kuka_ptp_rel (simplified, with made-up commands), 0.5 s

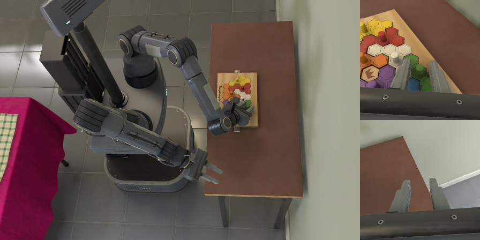R joints 16 -2 -10 136 7 -19 153, 432 -389 887, 79 -25 -55, -31 -95 -1, 30. L joints -43 74 3 65 110 -87 129, 547 -51 796, 49 66 -57, 81 -59 0, 30. Torso joints 379. Base. Camera 519 -868 2386, -14 42 -89, 99 7 -13

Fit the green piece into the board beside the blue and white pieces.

R: PTP_REL {A1 -0.01, A2 -0.03, A3 0.02, A4 0.03, A5 0.07, A6 -0.01, A7 -0.06}
L: PTP_REL {A1 1.61, A2 -13.60, A3 0.00, A4 17.23, A5 -5.07, A6 7.14, A7 -0.83}
